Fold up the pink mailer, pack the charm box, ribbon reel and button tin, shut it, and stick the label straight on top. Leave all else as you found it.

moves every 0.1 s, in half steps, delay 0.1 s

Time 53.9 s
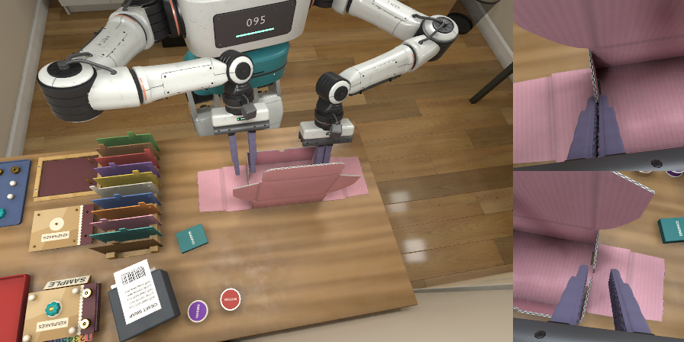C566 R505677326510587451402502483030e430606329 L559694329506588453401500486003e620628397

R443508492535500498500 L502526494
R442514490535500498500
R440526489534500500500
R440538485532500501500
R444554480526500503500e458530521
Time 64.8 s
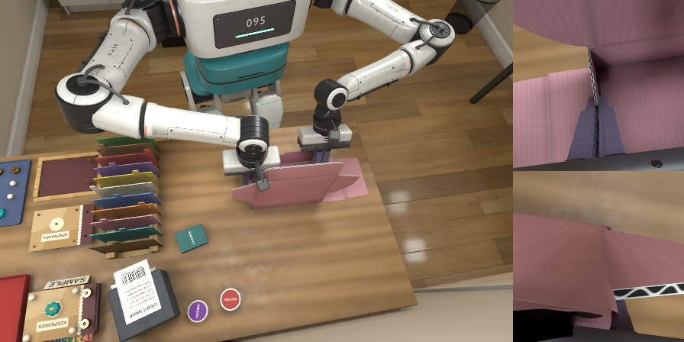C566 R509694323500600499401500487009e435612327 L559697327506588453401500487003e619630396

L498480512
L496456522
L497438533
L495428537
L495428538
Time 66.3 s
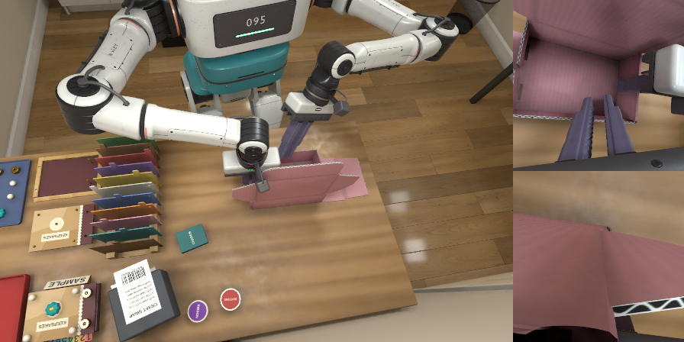C566 R509694323500600500401500487009e435612327 L528674336466584458421450463015e618627396

L417498487505484546500
L423506489497490539500
L433514491491494531500
L451522495491498520500
L472528496492500512500
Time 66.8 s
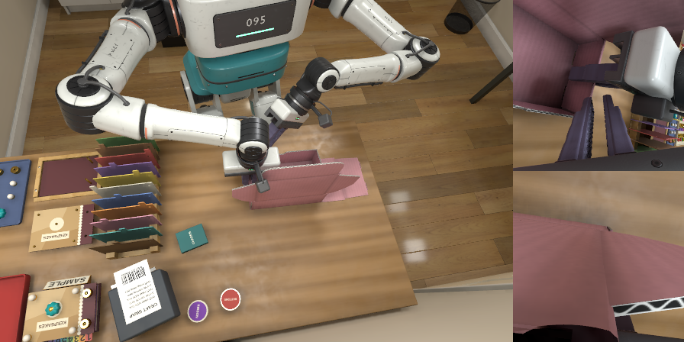C566 R509694323500600500401500487009e435612327 L508675333443568453448426456015e615640393

L488532498e500524506
L498536499
L498546499
L499554497
L499552497
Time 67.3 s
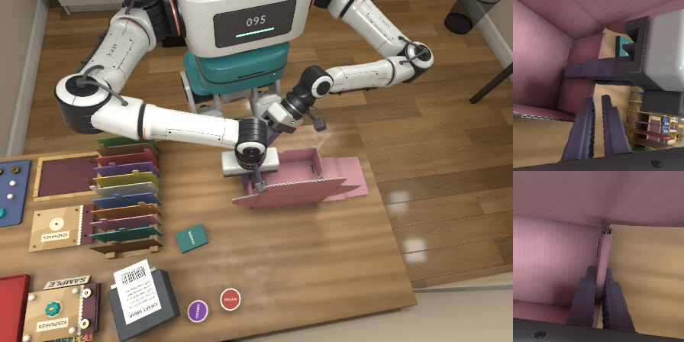C566 R508695323501600500401501487010e434612327 L506679333440562450452421461010e615646395

R504508499499500502500
hold
L497544497
L497522497
L501498496509500493500
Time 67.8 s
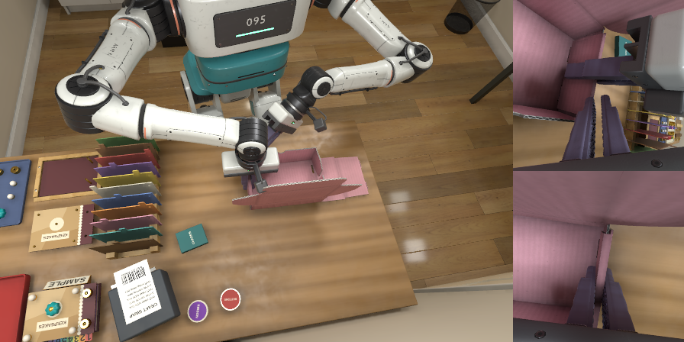C566 R508695323500600500401500487009e435612327 L506679333439561449452421461010e615647396

L527480497509504482500
L558468498508510471500
L590470498510514461500
L606484500511518451500
L614490501513520447500
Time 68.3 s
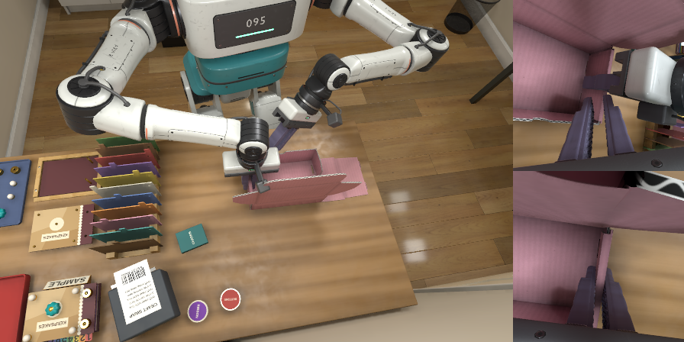C566 R509695323500600500401500487009e435612327 L520673333453578459432438460015e617634394

L614490501514520450500
L597490501511516457500
L572494500508510467500
L539498499505506481500
L513500498
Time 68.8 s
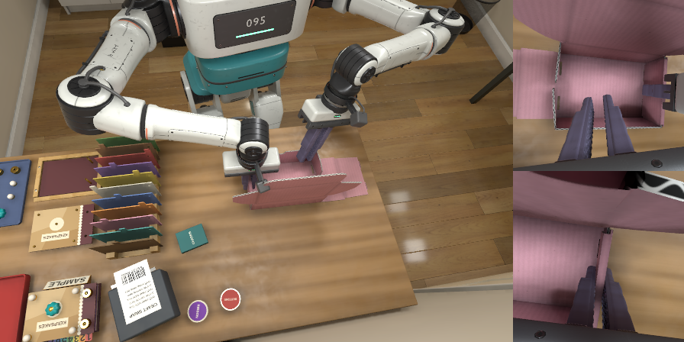C566 R509695323500600500401500487009e435612327 L544670333481594472410472468015e617621395

hold
hold
R502506501501502498490 L527506501501504496515
L556512505503510492500
L578518507506514489500e529502538
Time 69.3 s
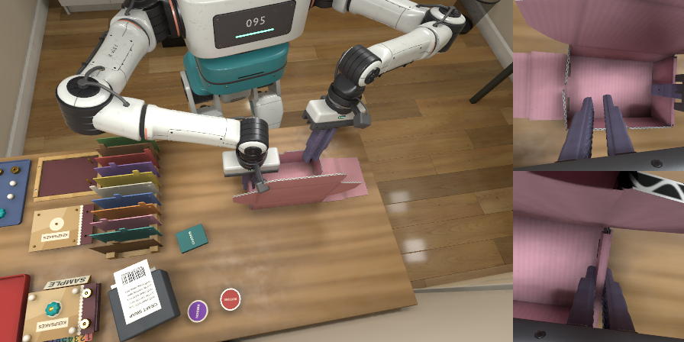C566 R509695323500600500401500487009e435612327 L549671333484595473408476470015e618620396

R502506501500500500500 L591520507507518488500
L597520507507520488500
L597526509506518489500
L587536506510514491500
L580548501513510492500
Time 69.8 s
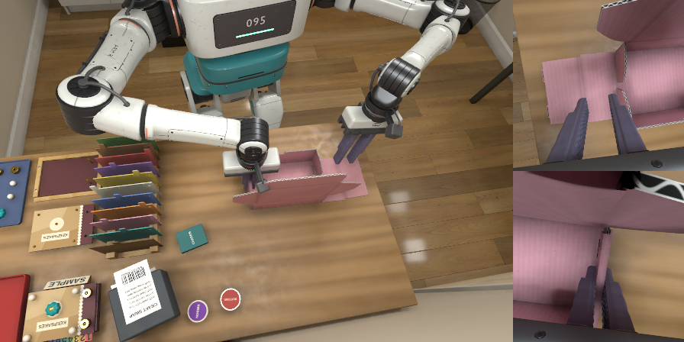C566 R509695323500600500401500487009e435612327 L574677336489598481402486485030e625623407

L568560495518506496500
L558566493519502500500
L543560492517500500500
L532544494513500500500
R500506500 L516524497
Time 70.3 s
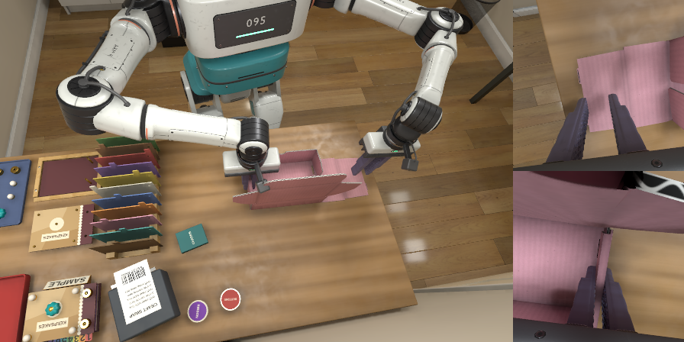C566 R509695323500600500401500487009e435612327 L590692334490599498401490487030e625629406

hold
hold
L501500498
L501502498
L501512498
L499524497501500498500
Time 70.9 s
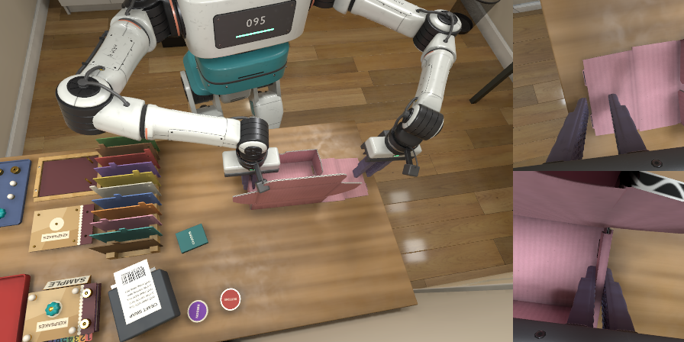C566 R509695323500600499401500487009e435612327 L591694334490599499401490487030e625630405

L501526498
L499520497
L492512497
L484508496
L482506496
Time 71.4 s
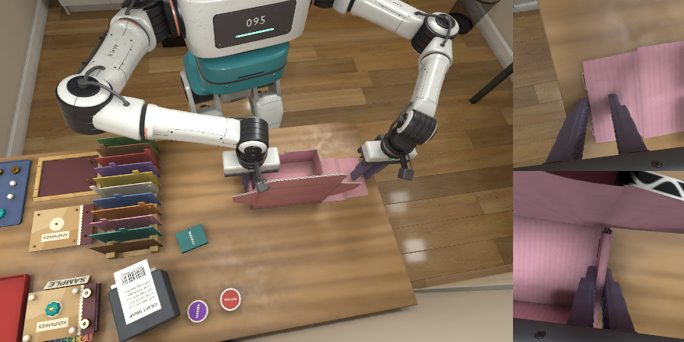C566 R509695323500600499401500487009e435612327 L591699334492600499401492486031e624631404

hold
L490496499500502506500
L488486498499502510500
L486470497498500512500e504486506
L482458498498500512500
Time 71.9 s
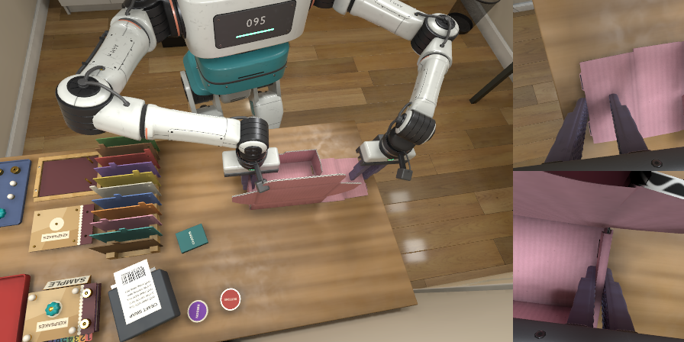C566 R508695322500600499401499487009e435612327 L590698333490600499401490487031e624631404

L472454496498500512500
L465456496498502512500
L462462495498502512500
L465468496
L498476499500500500500
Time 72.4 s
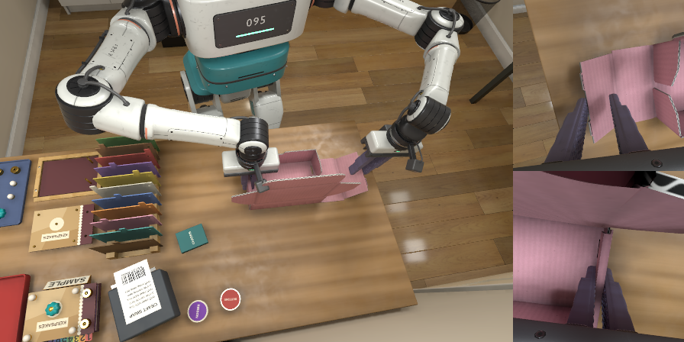C566 R508695322499600499401499487009e435612327 L585686333482598497403482487031e624627404

L537482505503500492500
L565498508503500486500
L577516511502500482500
L571536509502500482500
L557550508502500484500
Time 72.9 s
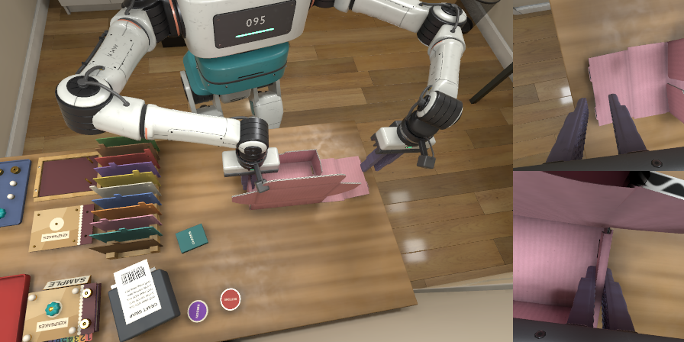C566 R508695322500600499401500487009e435612327 L595684334491600499401491487030e625625406

L533562503502500488500
L506562500
L486542497499500502500
L478512496497500509500
L478482496497500514500
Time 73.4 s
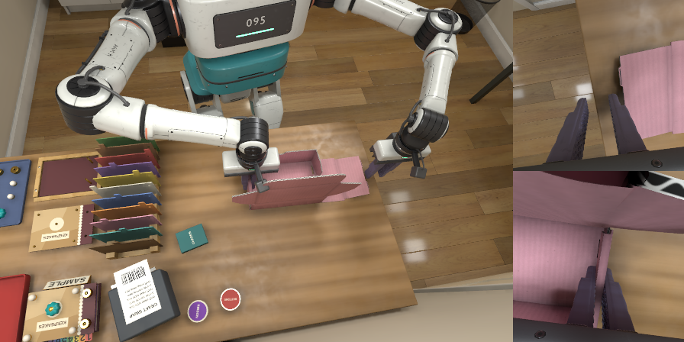C566 R508695322500600499401500487009e435612327 L601698335498600500401498487030e625630406

L480462497498500518500
L474450495496500522500
L468448495498500525500
L462448493496500528500e504490506
L458452493495500532500
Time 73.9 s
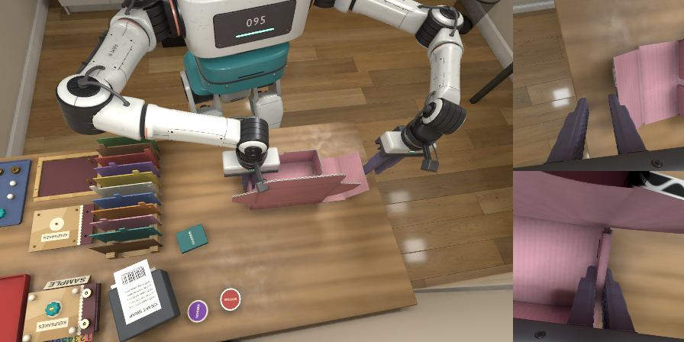C566 R508695322500600499401500487009e435612327 L595688334481598497403481487029e626629408

L458458493496500530500
L462468495498500525500
L476482496499500515500
hold
hold
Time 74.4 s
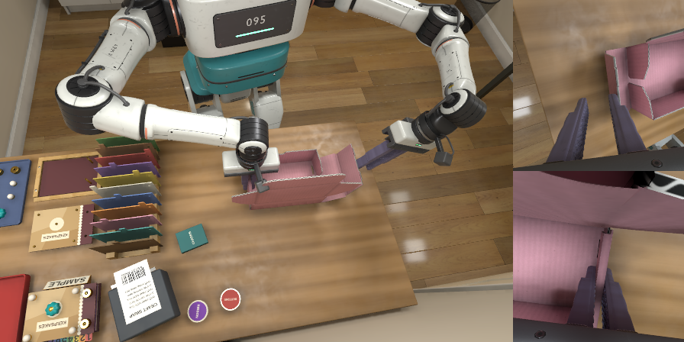C566 R508695322500600499401500487009e435612327 L585678333459591494410458488029e627629409

L500500500
L496500499499500502531
L474498495497500514500
L450498491497500526500
L436506490497500531500
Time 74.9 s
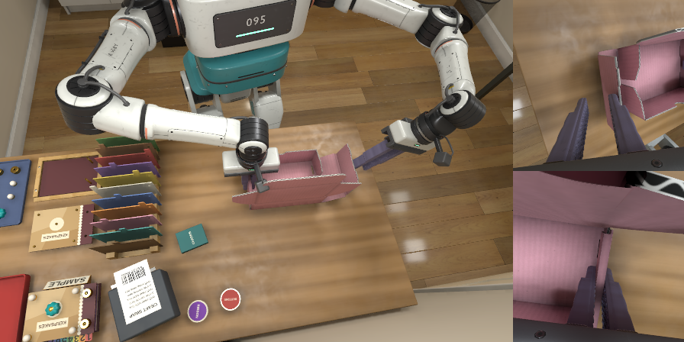C566 R508695322500600499401500487009e435612327 L581677332452588493413452489029e627630410

L434518489496500530500
L439526491496500524500
L450530493498500516500
L451524493
L451518493501500498500e492500482
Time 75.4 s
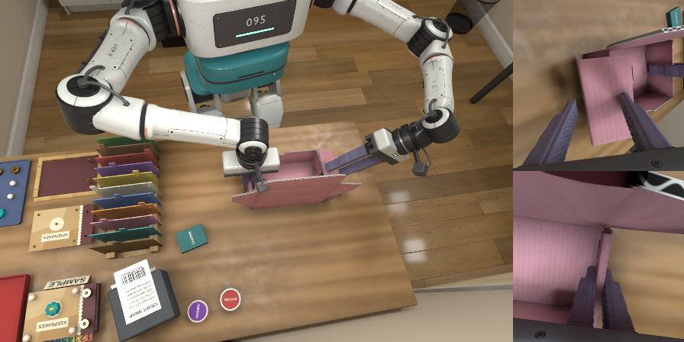C566 R508695322500600499401500487009e435612327 L565683330434575491426434490060e626638409

L451510493502500488500
L454504492504500478500
L464506493503500467500
L476510496506500460500
L487512500507500456500
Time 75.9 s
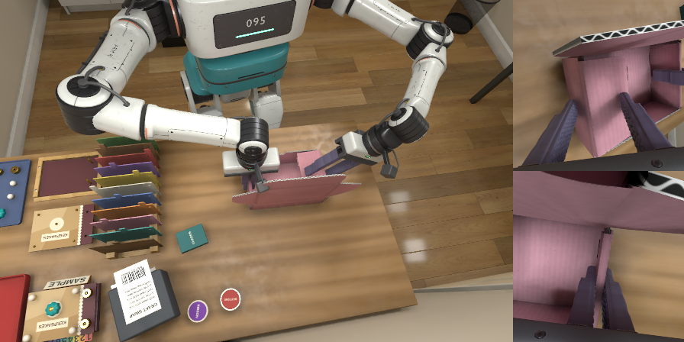C566 R508695322500600499401500487009e435612327 L554685328450586493414449489061e622634401

L494512500505500455500
L496512499505500457500
L498512499505500463500
L498508499504500478500
hold
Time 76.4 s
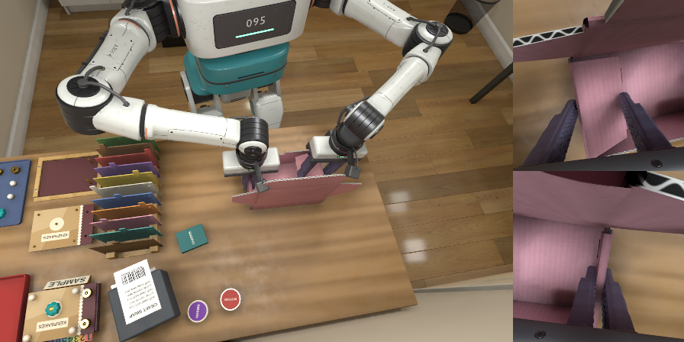C566 R508695322500600499401500487009e435612327 L552688328485599498402485487061e611624388

hold
hold
hold
L516512502503500486460
L531522503504500472460
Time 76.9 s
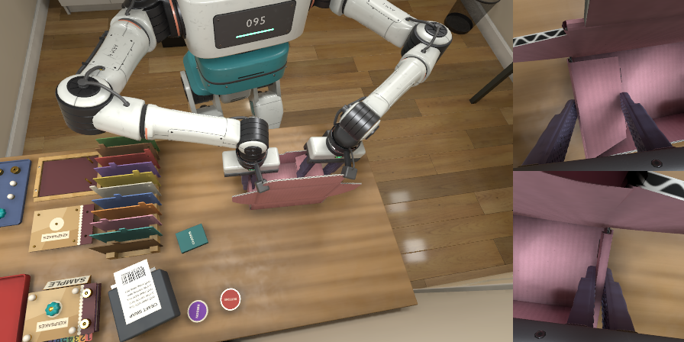C566 R508695322500600499401500487009e435612327 L552688328488599498402487487061e610624387

L529522502504500478460
L523518502501500492460
L518516502501500498465
L510514501
hold
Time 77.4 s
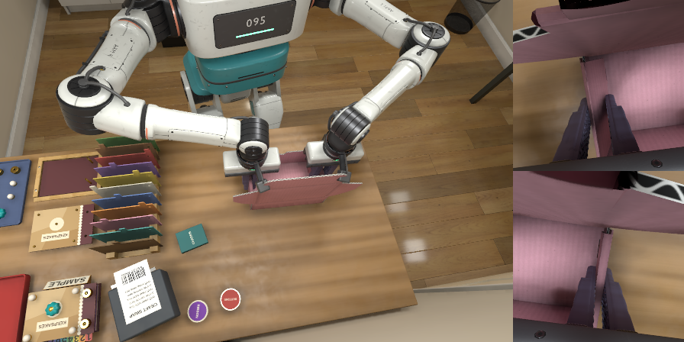C566 R509695323500600499401500487009e435612327 L558692329500600500401500487019e608623385

hold
L502498501
L502492501
L502490501
L503496499
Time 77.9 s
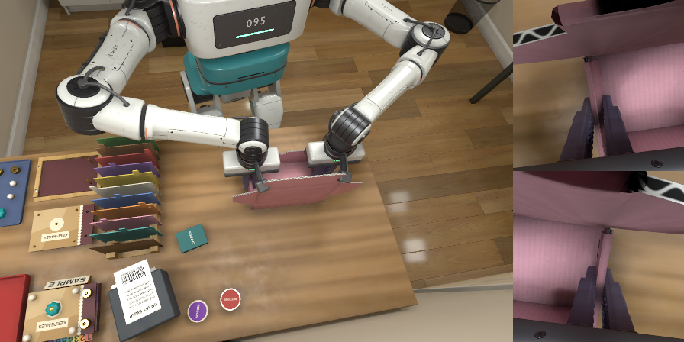C566 R509695323501600499401501487009e435612327 L558692329500600500401500487013e608623385

L503508499
L503518499
L503524499
L503530499
L500532500
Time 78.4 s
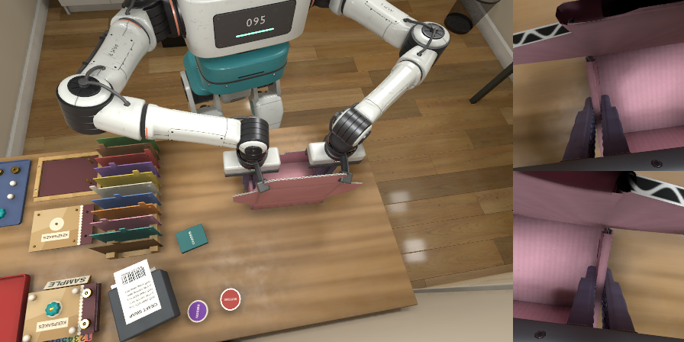C566 R509695323500600499401500487009e435612327 L559693329500600500401500487009e608624385

hold
hold
hold
hold
hold
